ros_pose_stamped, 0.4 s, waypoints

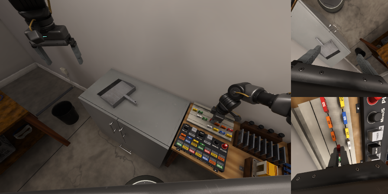R 487 -459 69, 0 0 -100, -83 55 0, 8. L 553 288 507, 0 0 -100, 0 100 0, 110. Base. Camera 126 -4 806, 61 -3 -79, -5 -100 0
right_pose: {position: {x: 0.4875, y: -0.4587, z: 0.0694}, orientation: {x: 0.473, y: -0.881, z: 0.001, w: 0.001}}
right_gripper: {position: 0.0076}
left_pose: {position: {x: 0.5528, y: 0.2880, z: 0.5071}, orientation: {x: 0.000, y: -1.000, z: 0.000, w: 0.001}}
left_gripper: {position: 0.1100}
base: {forward: 0.0000, left: 0.0000, turn_left: 0.000}

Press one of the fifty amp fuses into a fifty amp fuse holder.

right_pose: {position: {x: 0.3661, y: -0.4035, z: 0.0899}, orientation: {x: 0.473, y: -0.881, z: 0.000, w: 0.001}}
right_gripper: {position: 0.0000}
left_pose: {position: {x: 0.5521, y: 0.2880, z: 0.5075}, orientation: {x: 0.000, y: -1.000, z: 0.000, w: 0.000}}
